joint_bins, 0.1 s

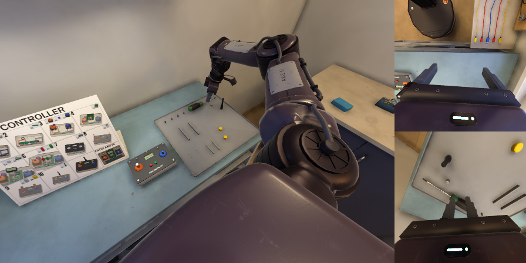R joints 97 61 -126 49 -58 30 51, 533 -584 91, 19 12 -98, -56 83 0, 24. L joints 150 67 -140 136 -81 19 137, 337 278 233, 0 0 -100, 24 97 0, 110. Torso joints 765. Base. Head -46 52. Camera 107 -56 650, 43 -45 -79, -72 -70 0

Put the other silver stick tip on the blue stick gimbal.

110 114 125 97 137 149 130 56 128 128 128 128 128 128 128 255 128 128 128 128 128 128
